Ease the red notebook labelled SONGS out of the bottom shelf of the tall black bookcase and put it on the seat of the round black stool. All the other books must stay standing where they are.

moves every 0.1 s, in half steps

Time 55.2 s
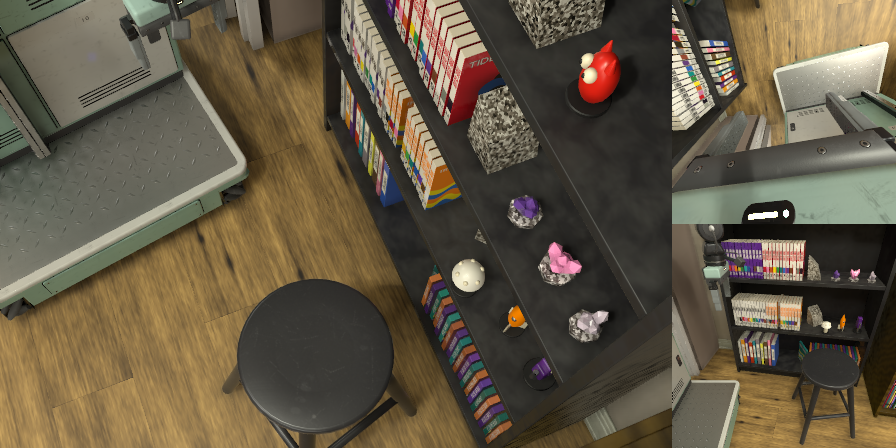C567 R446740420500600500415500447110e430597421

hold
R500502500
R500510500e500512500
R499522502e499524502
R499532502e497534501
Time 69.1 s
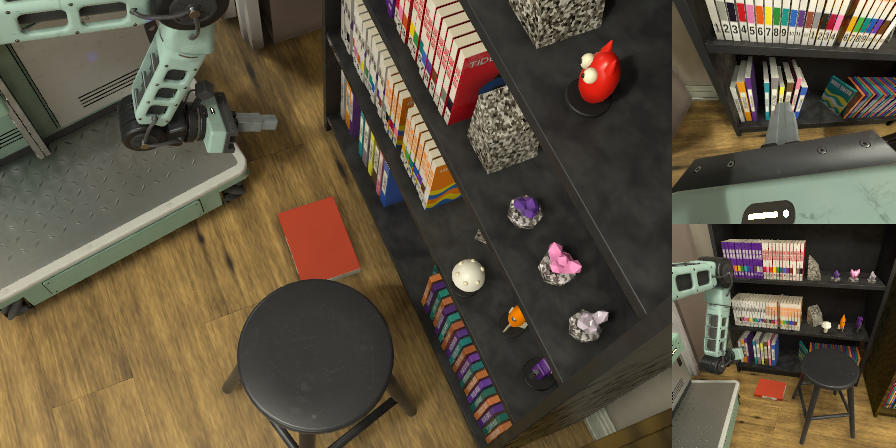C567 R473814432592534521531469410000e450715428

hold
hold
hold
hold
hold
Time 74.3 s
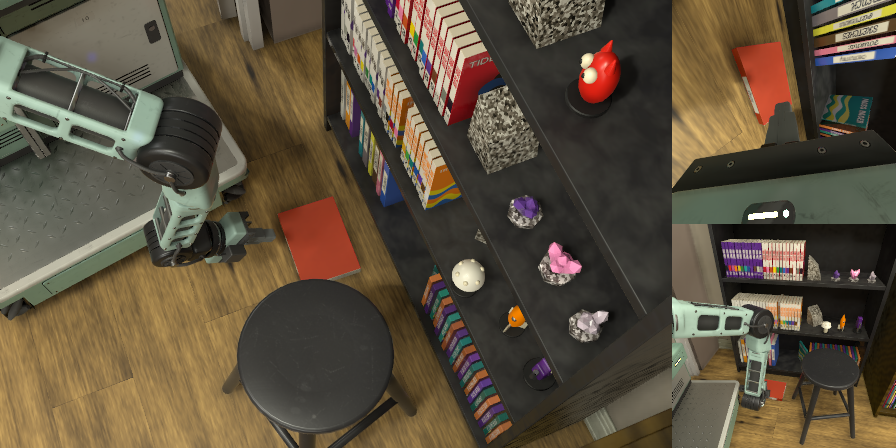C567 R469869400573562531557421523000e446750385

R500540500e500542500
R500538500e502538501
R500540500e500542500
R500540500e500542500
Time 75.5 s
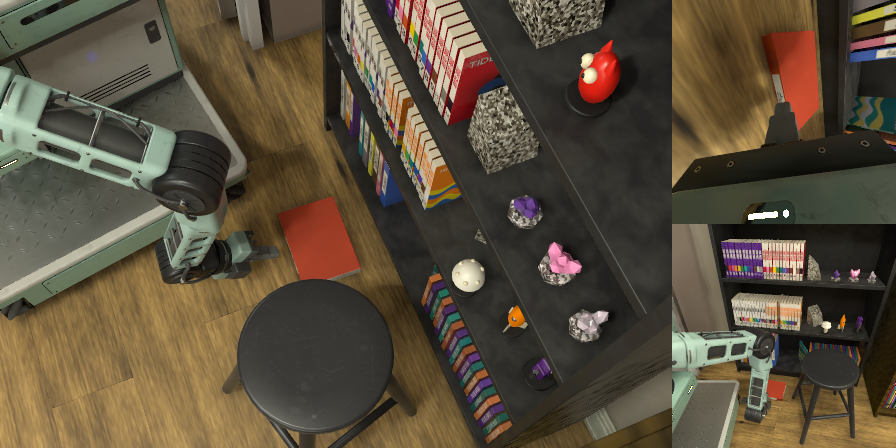C567 R470890400573562531557421523000e446771385

hold
hold
hold
Re503502518
R499500502e504506535
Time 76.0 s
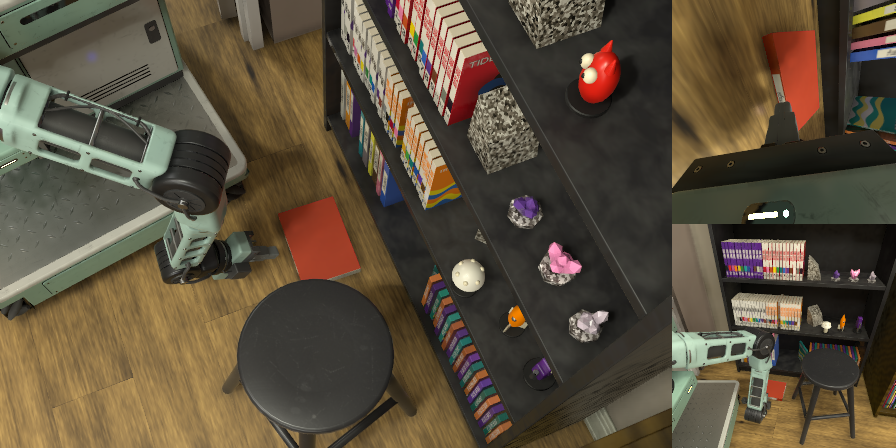C567 R469891400573562531557421524000e446772386

R499500502e503506544
R500502500e501506536
R504506500
R506512501498502499500
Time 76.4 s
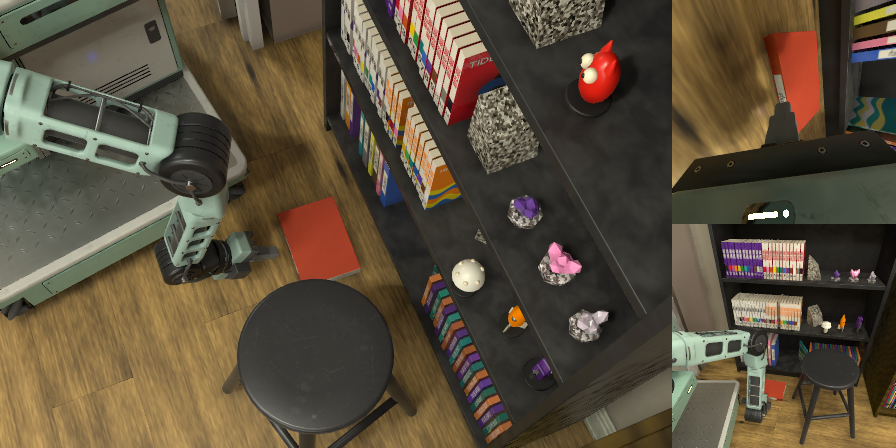C567 R470892400572562531557421524000e447773393

R508520503
R510526504
R514528504
R516522505
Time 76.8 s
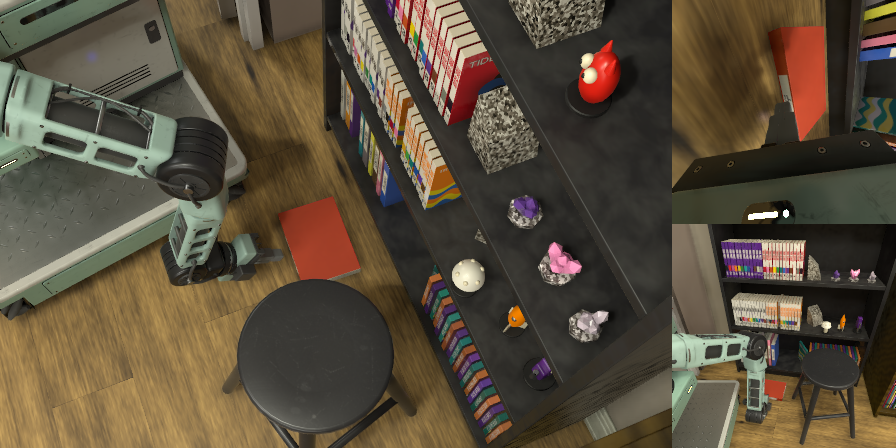C567 R472897401573561530557421523000e445778394

R517516506e495514516
R521508508e498506522
R521502508
R522498509
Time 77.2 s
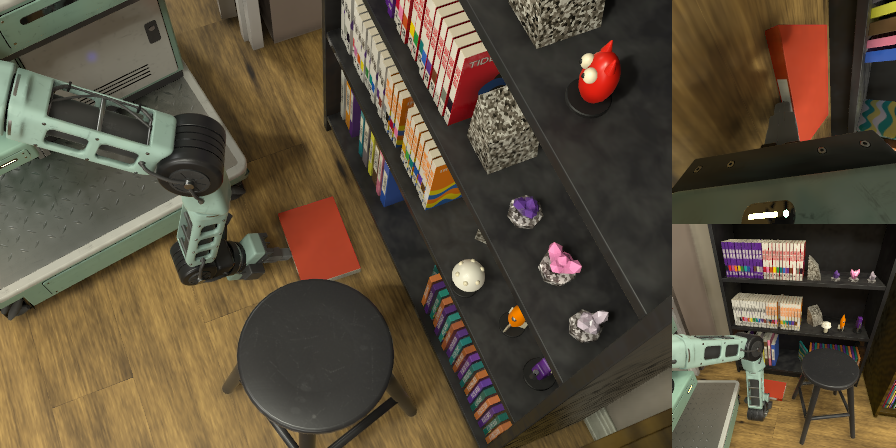C567 R476899402573562530557421524000e444779397

R529498511
R534498514
R536498513
R536500513
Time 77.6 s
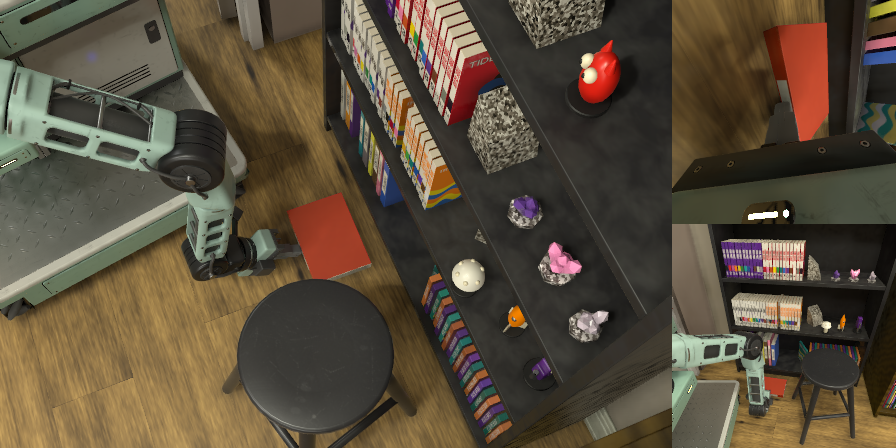C567 R481899404573562529557421524000e445778398

R537498516
R534498514
R530498512
R521500508
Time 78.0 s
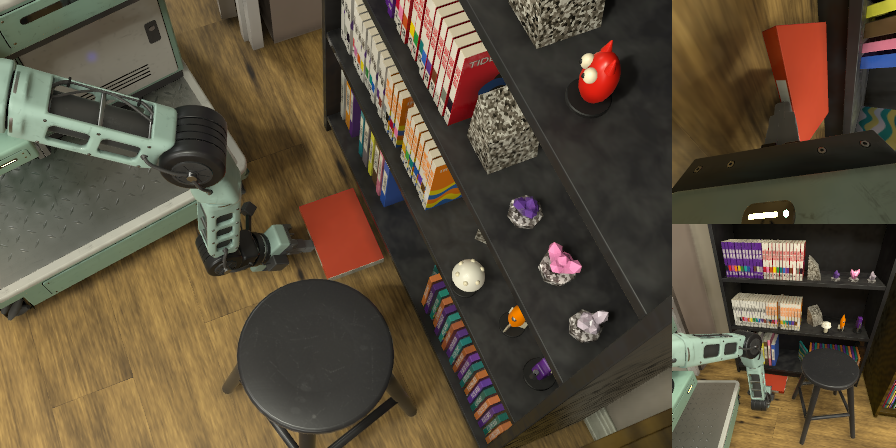C567 R488899407573562530557421524000e445778400

R521500508
R515500507
R500500500
R500500500
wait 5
R502500501
hold
R503498502
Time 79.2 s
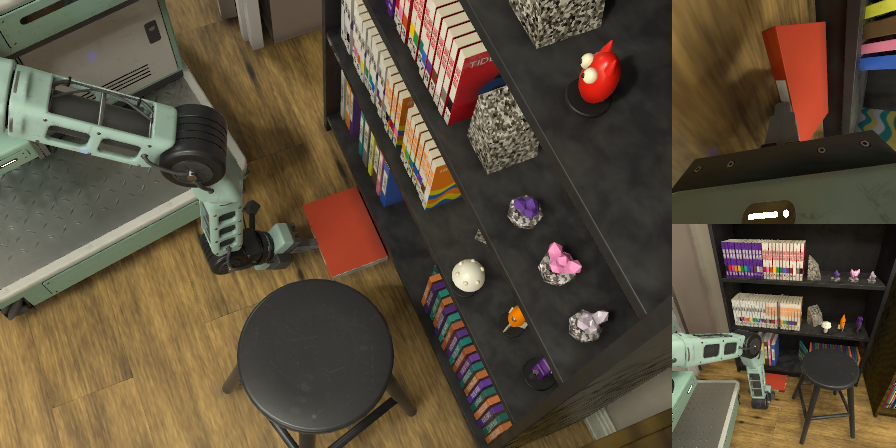C567 R489899407573562530557421524000e445778400

hold
R503496502
hold
R502496501
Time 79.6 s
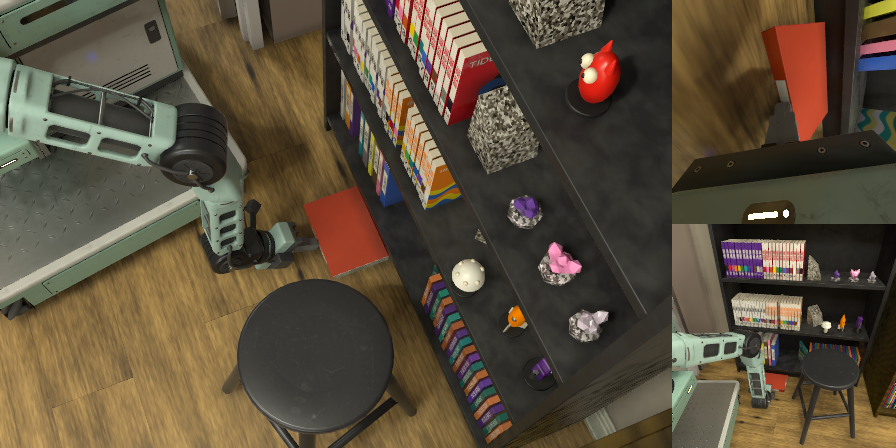C567 R490898408573562530557421524000e445778400

hold
R500498500
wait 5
R504498500
R506498501
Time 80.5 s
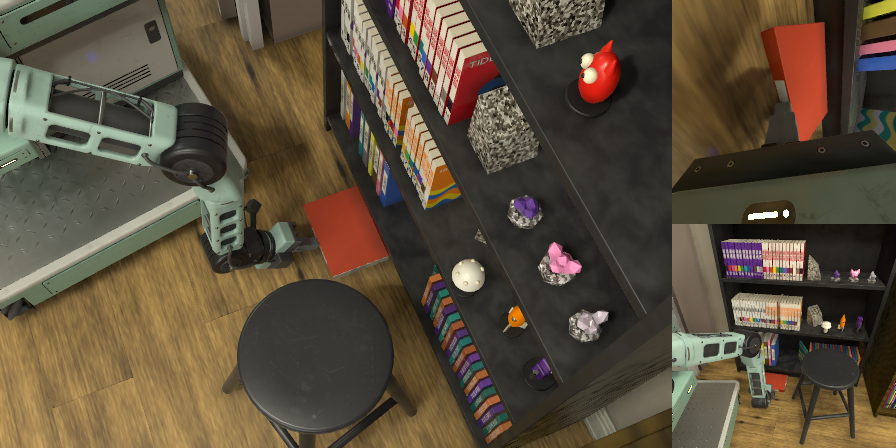C567 R490898408573562530557421524000e445777400

R510498504
R510500504
R511500505
R500498500
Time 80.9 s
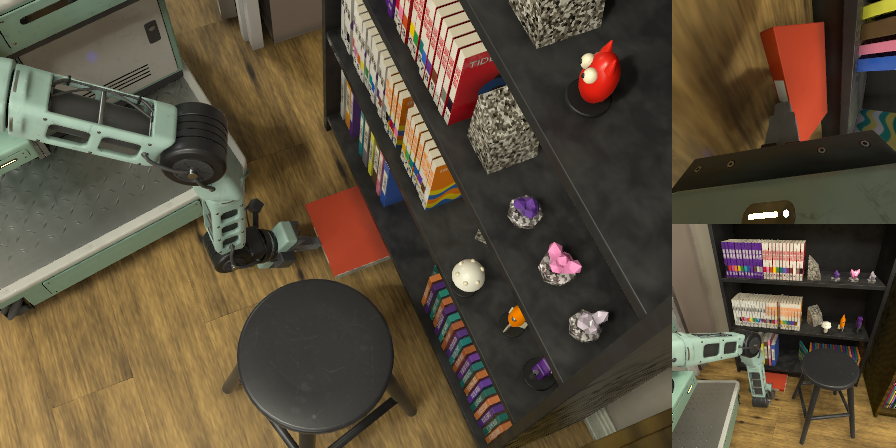C567 R491898408573562530557421524000e445777400

hold
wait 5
R500500500
R500502500
hold
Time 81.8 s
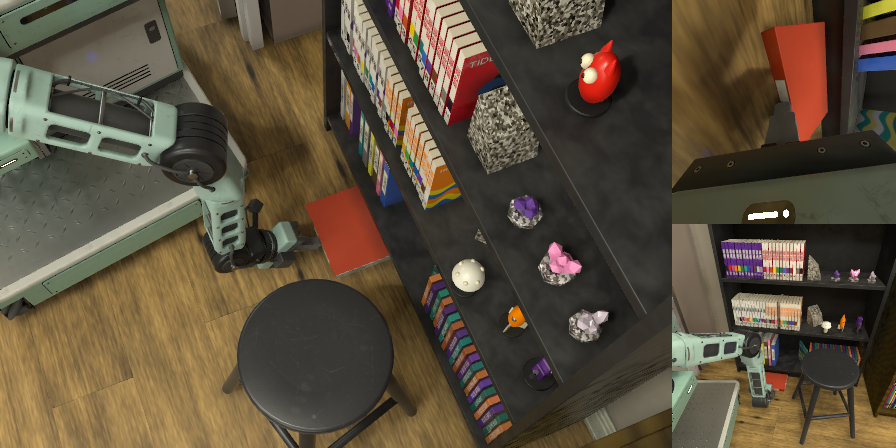C567 R491899408573562530557421524000e445778400

R502498501
R503498502
hold
R503500502
hold
R505500503
hold
R508500503
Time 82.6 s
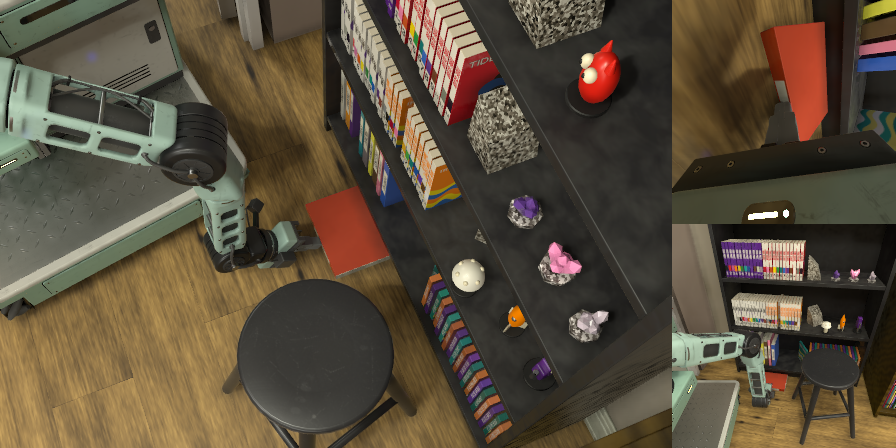C567 R491898408573562530557421523000e445778401

hold
R500498500
hold
R498500499
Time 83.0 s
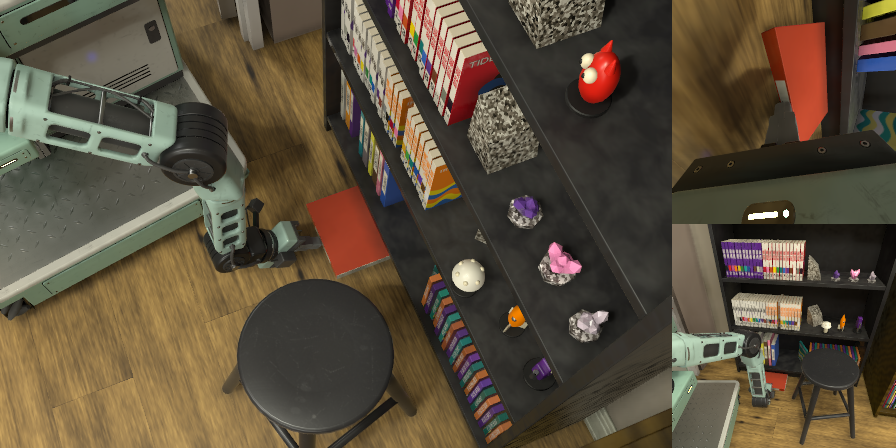C567 R491898408573562530557421524000e445777401

hold
hold
R500498500
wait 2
R502500501
hold
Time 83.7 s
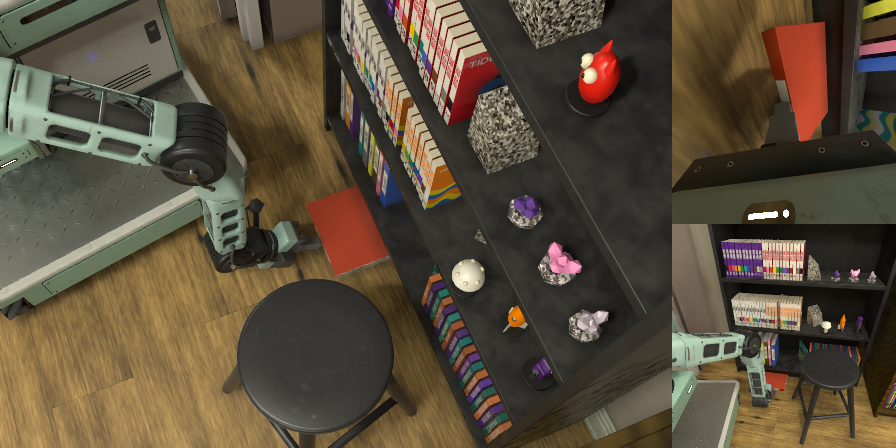C567 R491899408573562530557421524000e445778401

R502498501
R502498501
R503498502
hold
hold
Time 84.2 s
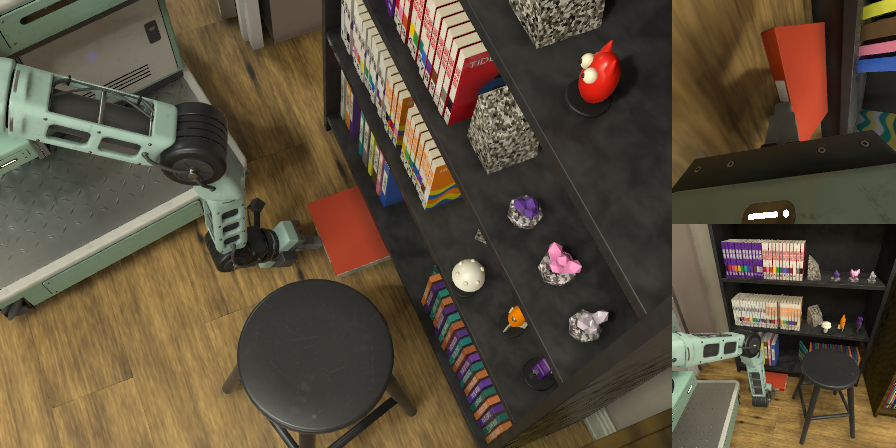C567 R492898409573562530557421524000e445778401

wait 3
R504498500
hold
R506498501
hold
R505498503
hold
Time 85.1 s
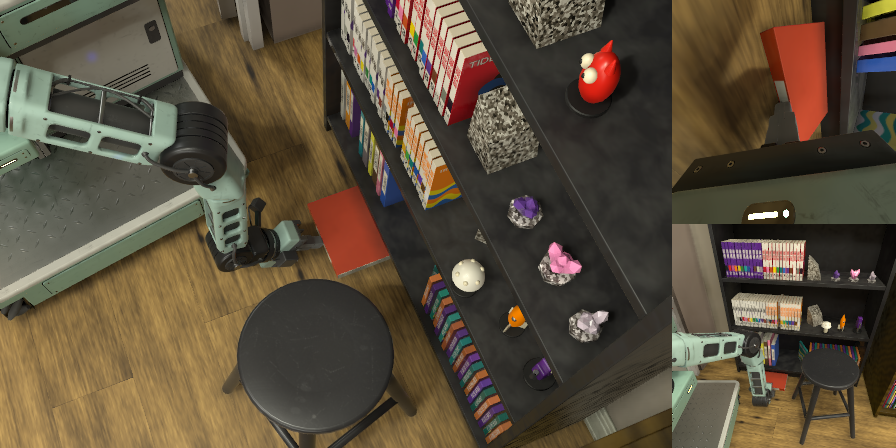C567 R492898409573562530557422524000e445777401

R508498503
hold
R510496504
hold
R510494504501500498500
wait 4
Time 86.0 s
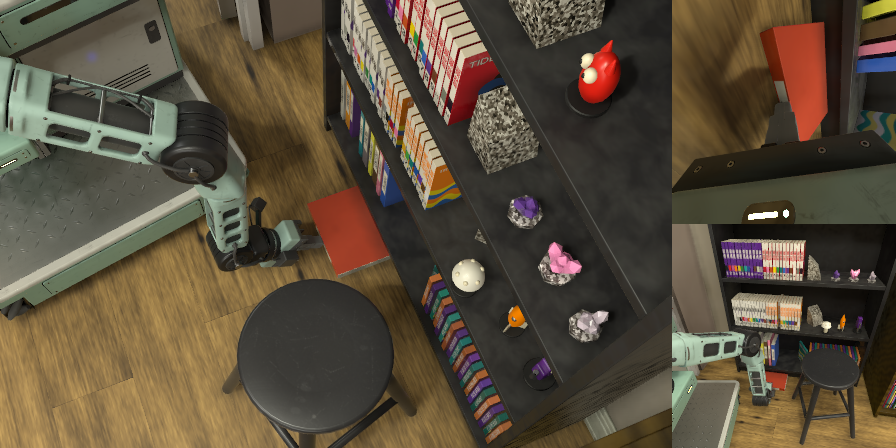C567 R492898409572562530558422524000e445777401

R510492504
R511488505
R511486505
R511482505
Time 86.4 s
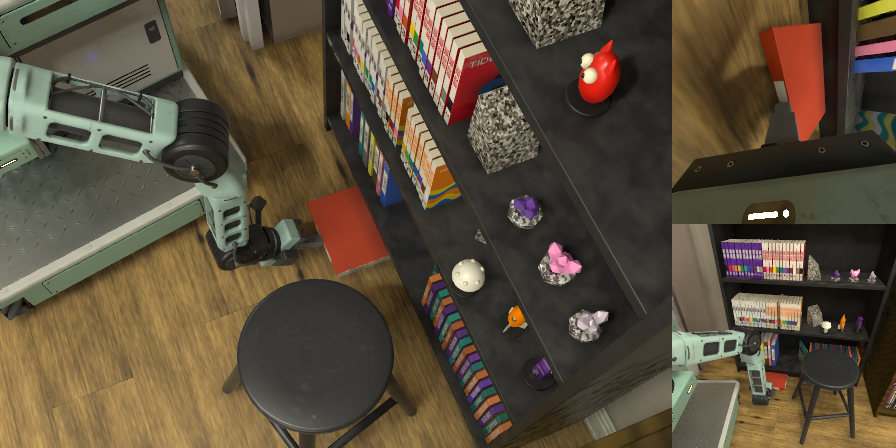C567 R492897409572562530558422524000e446776401

R513476506
R514474504
R514476504
R516476505
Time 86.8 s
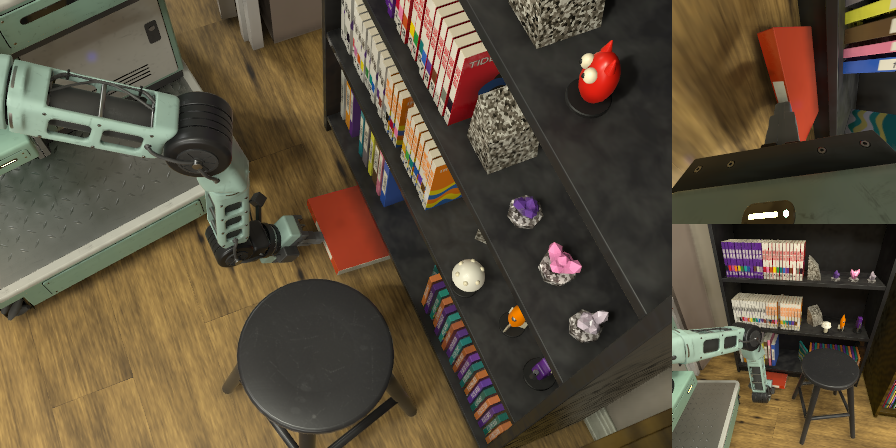C567 R493892409572562530558422524000e448771401

R516476505
R517478506
R517478506
R517482506501500498500
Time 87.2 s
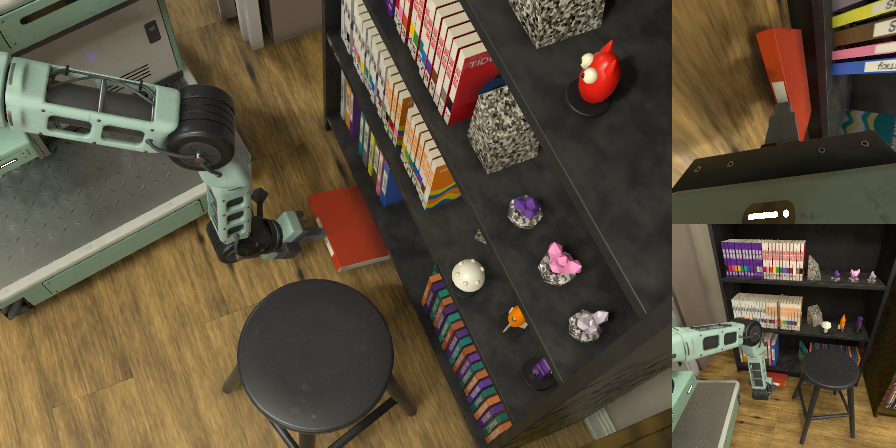C567 R494888409572562530558422524000e449767402

R517486506
R516490505
R514492504
hold
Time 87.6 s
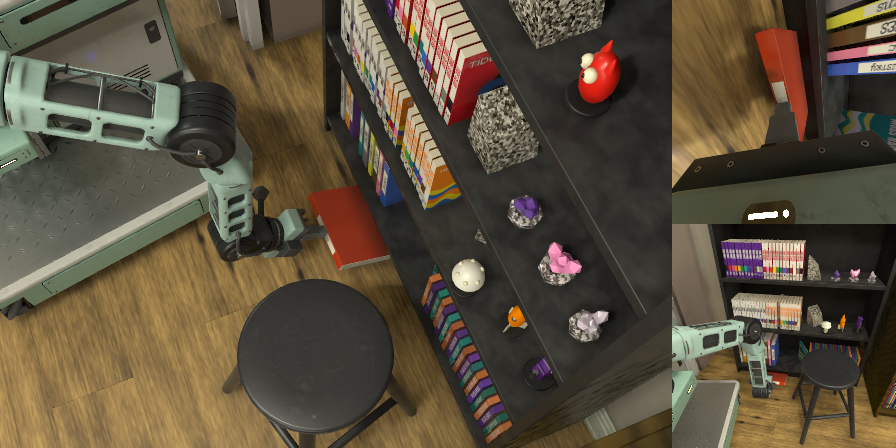C567 R494886410572562530558422524000e450765402

hold
hold
R500498500500500500500
hold
hold
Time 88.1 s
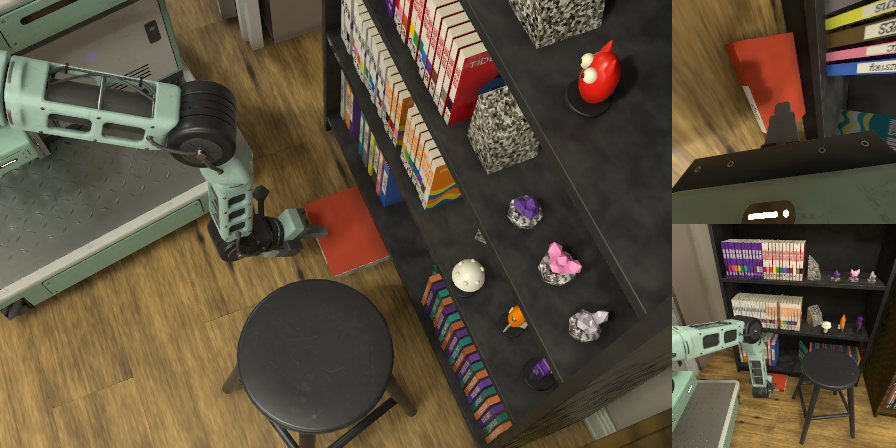C567 R495886410572562530558422524000e450765402

hold
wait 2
R502500501500500500521
R508500503501500498500
R510500504
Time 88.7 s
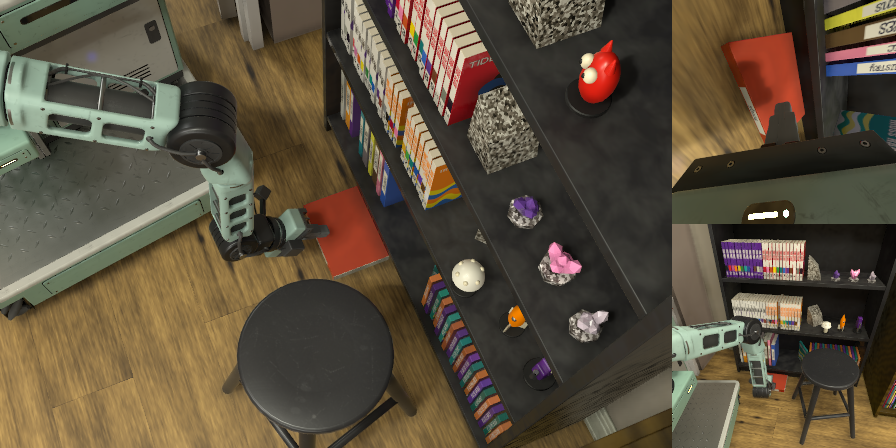C567 R496886410573562531557421523000e450765402

hold
hold
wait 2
R498498499
hold
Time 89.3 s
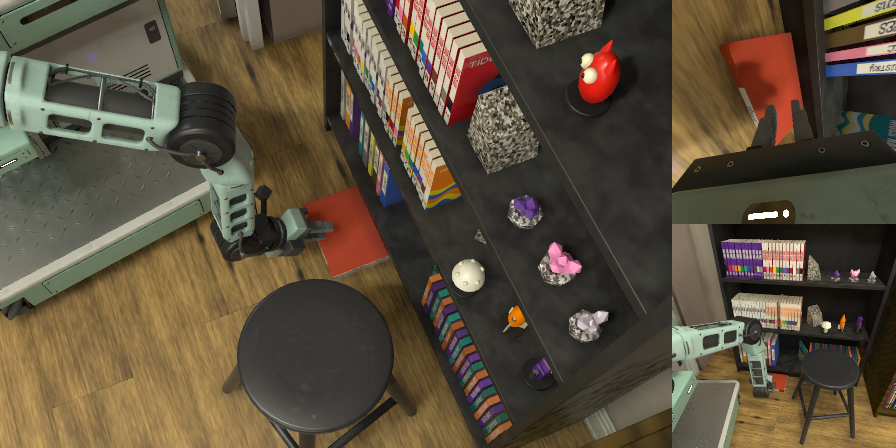C567 R496886410573562531557421523021e450765402

R498498499
hold
R500496500499500497500
R503492502501500494500
R507490504503500492500
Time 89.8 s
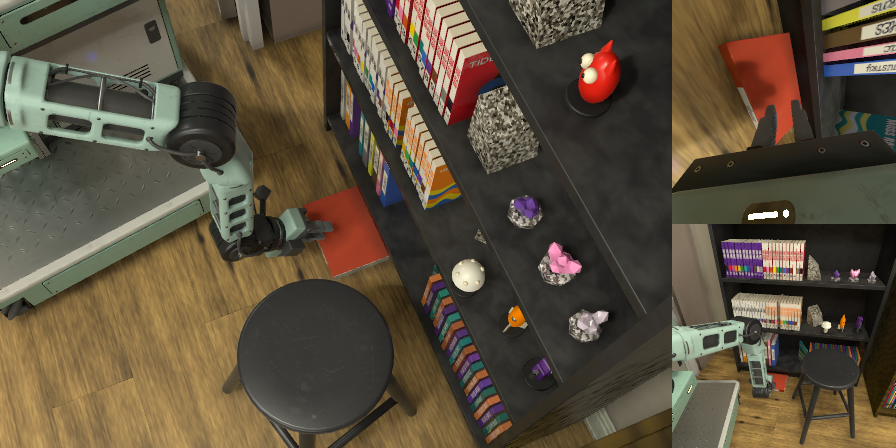C567 R496885410574560531555420523021e450766402

R511486505504500490500
R513482506505500489500
R514482504506500487500
R516482505507500485500
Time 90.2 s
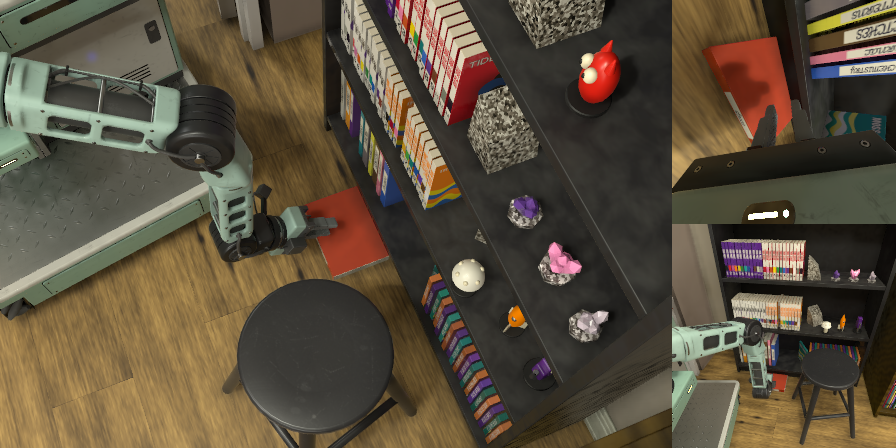C567 R498882411578553533549415520021e449767401

R517482506507500485500
R517482506506502487500
R515484507506502487500
R516484508504500486500
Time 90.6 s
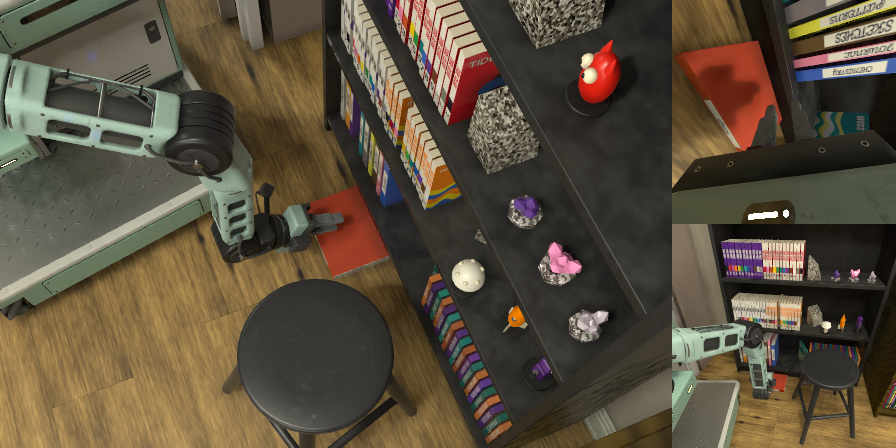C567 R502879413583543534540410516021e449769400

R516486508504500486500
R515488507505500489500
R511490505504500493500
R506494501502500497500
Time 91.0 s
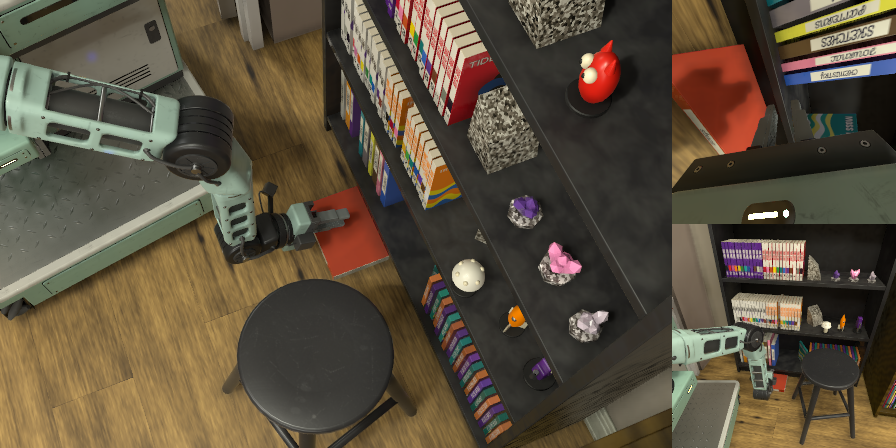C567 R505877414587535536533406513021e448771399

R503496502
R502498501499500497500
hold
hold
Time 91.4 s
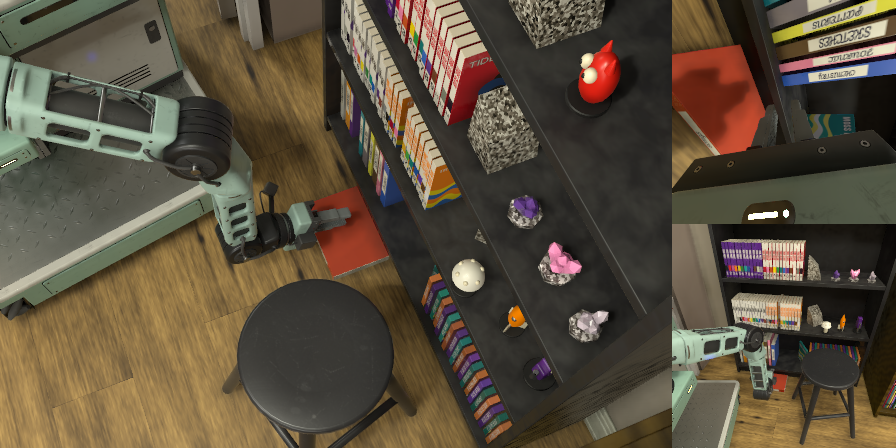C567 R506876414587534536531406513021e448771399

hold
R496500500500500504500
R492504497496500510500
R485510493493498515500
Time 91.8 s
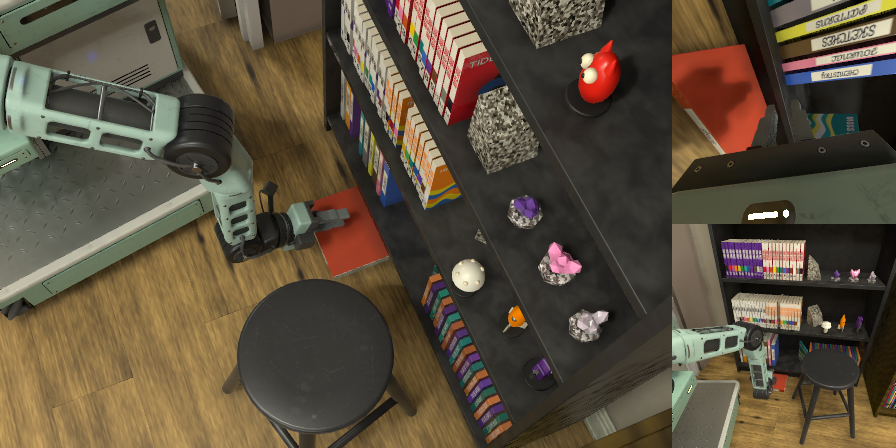C567 R504877414585539535536408514021e448770400

R478516491491498522500
R473518490488500530500
R468522487486500534500
R466522486486500534500
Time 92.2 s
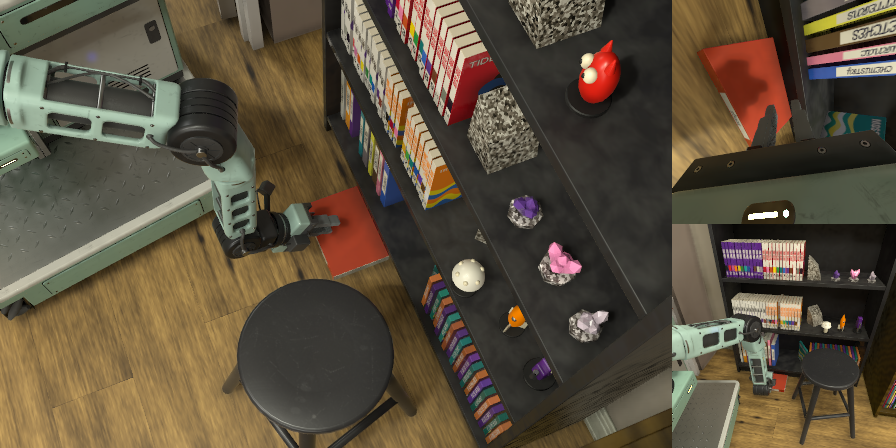C567 R498882411574559531555419522021e451763402

R465522488486500534500
R465522488485500535500
R465520485485500535500
R465520485486500534500
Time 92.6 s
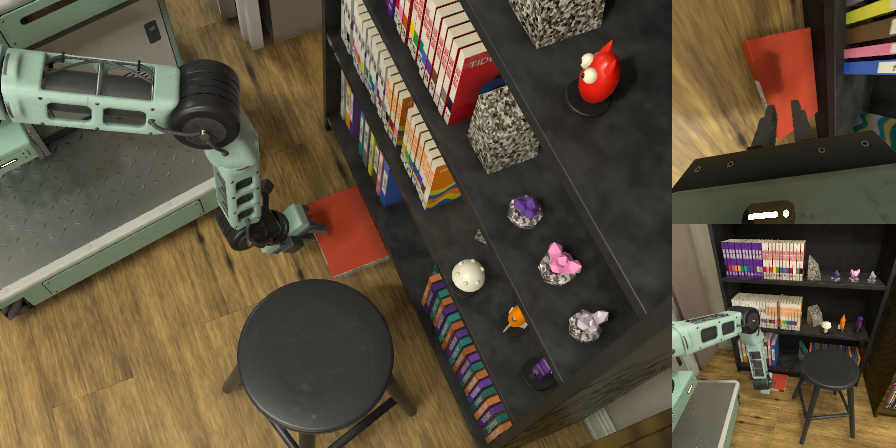C567 R491886408556579524573439530021e452756405

R466522486486500534500
R470524488486500534500
R473526490486500534500
R483532494487500532500
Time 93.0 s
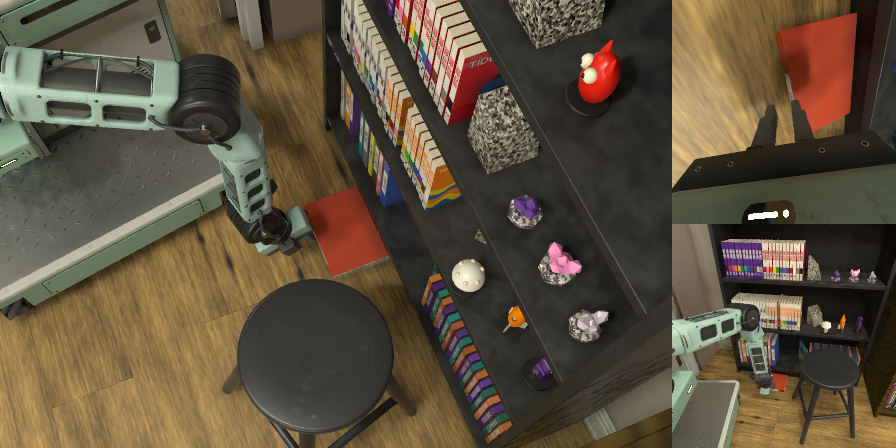C567 R484892406535592515586462535021e453754406

R492534497489500526500
R500528500491500518500
R504520500495500511500
R504512500499500506500
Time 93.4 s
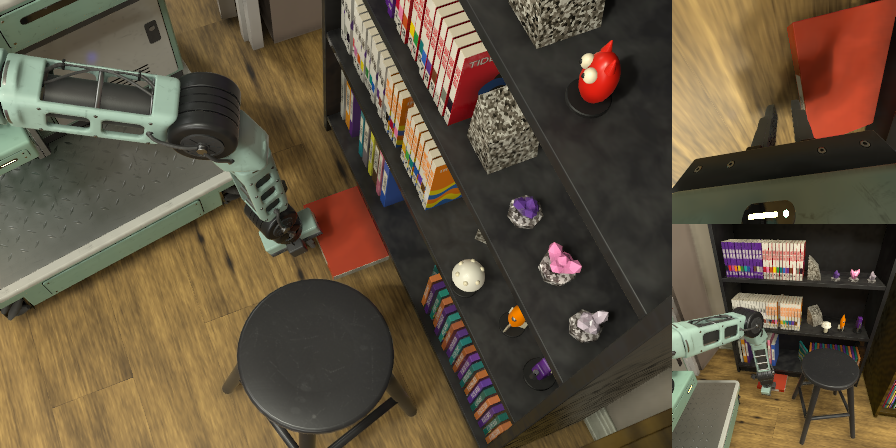C567 R484898406523597510590474537021e452758401

R502508501498500503500
R505502503499500502500
R507500504
R510500504
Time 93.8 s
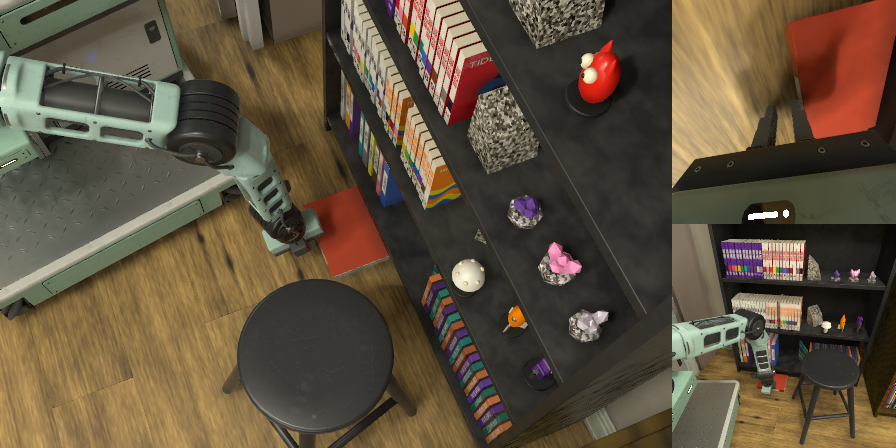C567 R486899406522597510590476537021e452759399

R510500504
R508498503
R508498503
R508498503
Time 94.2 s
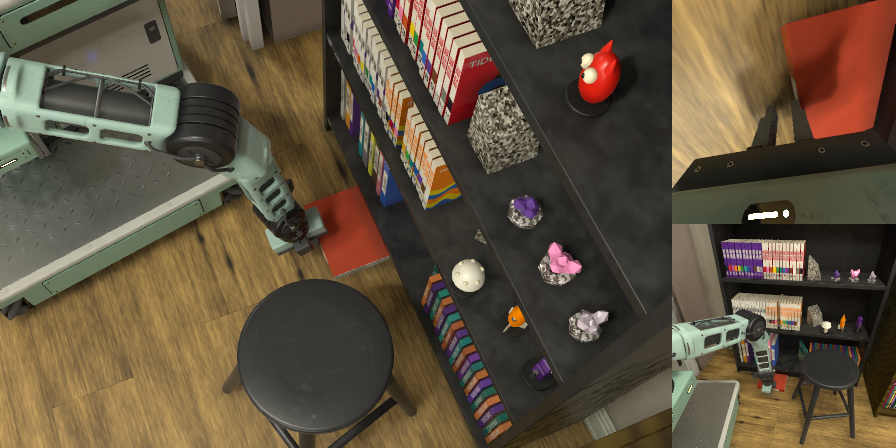C567 R487899407522597509590476537020e451760398

R508496503
R508496505
R507496504
R505498503
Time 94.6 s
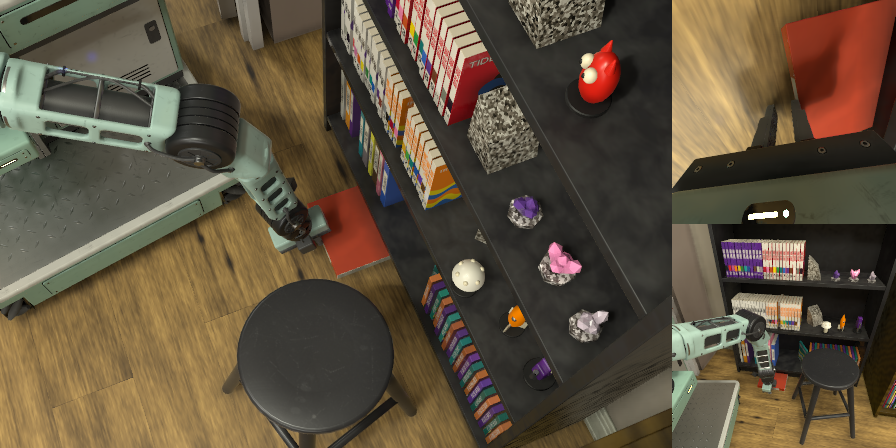C567 R488898407522597510590476537021e451760398

R506498501
R508498503
R510496504
R511496505
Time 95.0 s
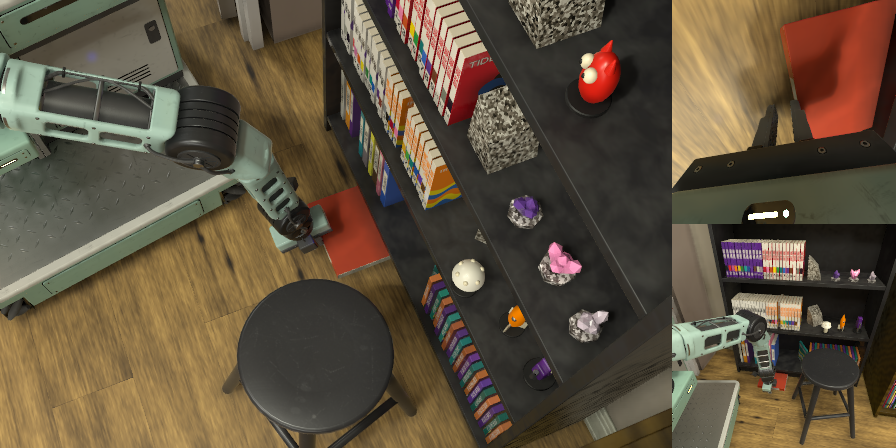C567 R489898407521597509590477537019e451760397

R511496505
R513494506
R513492506
hold
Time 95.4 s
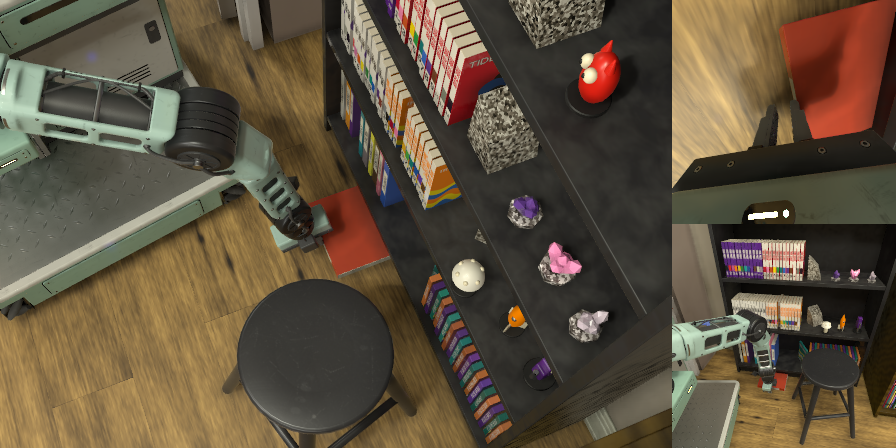C567 R489898407521597509590477537019e451760397

hold
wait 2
R513490506
R513486506
R513482506
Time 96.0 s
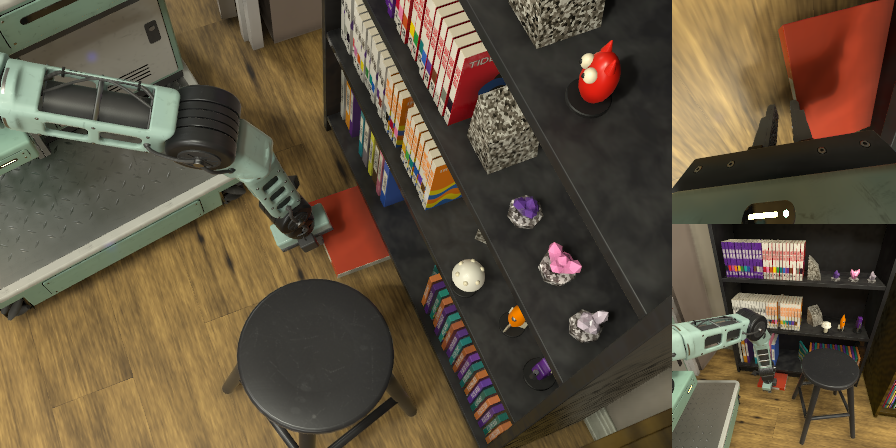C567 R489897408521597509590478537019e452759397

R515480507
R515476507
R517474506
R517474506
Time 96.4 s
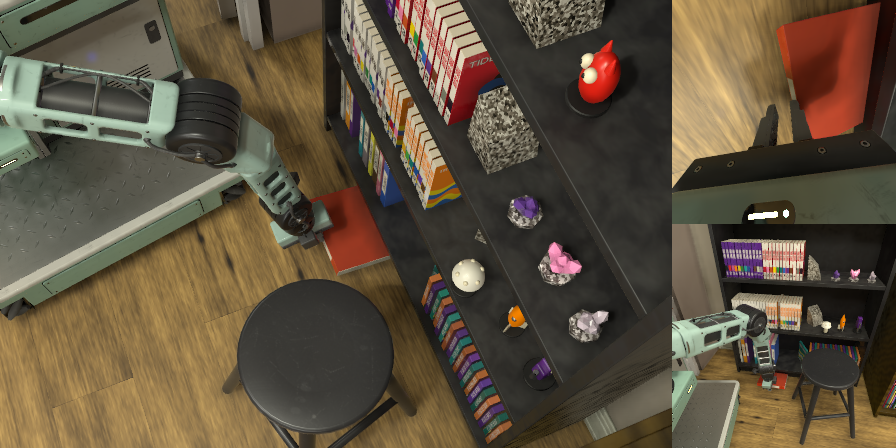C567 R489893408520597509590478537018e452755397

R519474507
R519474507
R521476508
R521476508
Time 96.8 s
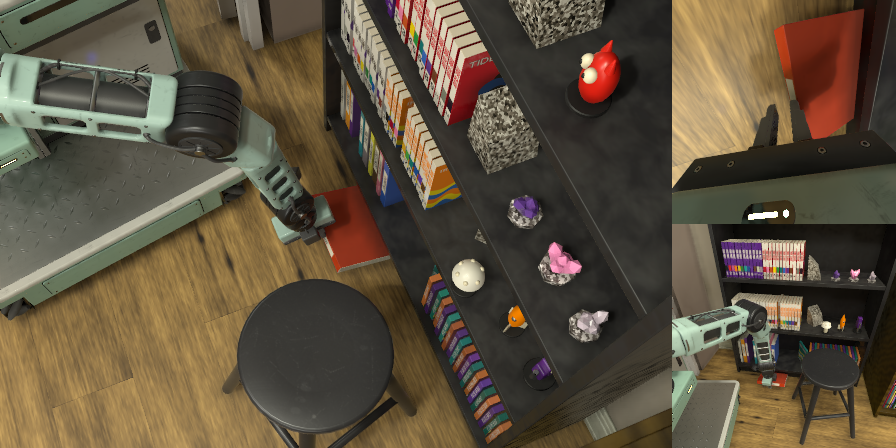C567 R490888408520597509590478537018e453750397

R522478509
R524478510
R524478510
R526480511
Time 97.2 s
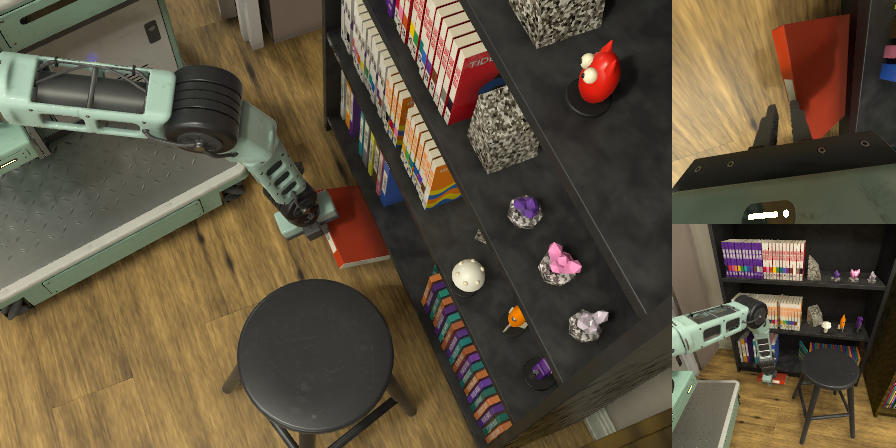C567 R492884409521597509590478537018e454746397

R527482510
R529482511
R529484511
R532486513
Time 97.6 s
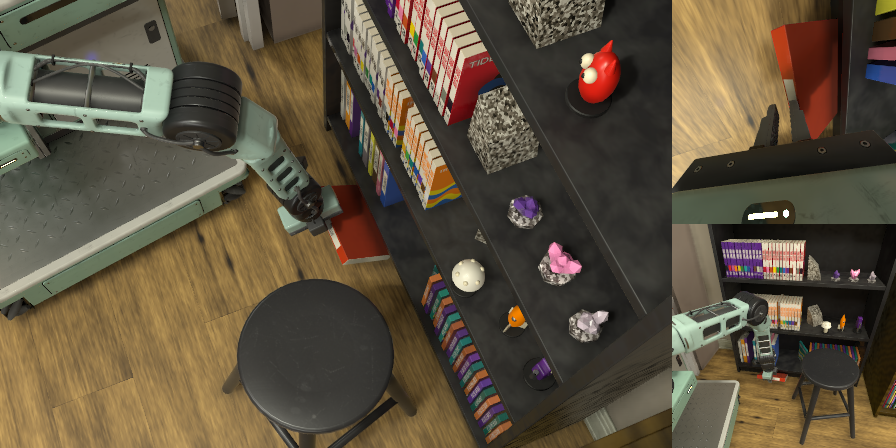C567 R494880409520598509590478537017e454743396

R532490513
R530496512
R527502510
R524504510
